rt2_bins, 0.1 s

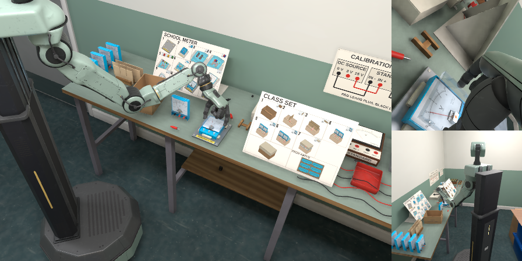R 726 -29 869, -17 -19 -97, 72 -70 1, 62, tips 19 0 149, 20 108 150, 8 55 76, -13 51 68. Base. Camera 282 -1187 1947, 21 70 -68, 96 -26 2

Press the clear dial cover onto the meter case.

0 128 128 128 128 128 128 150 128 128 128 128 128 128 128 128 128 128 128 128 128 128 128
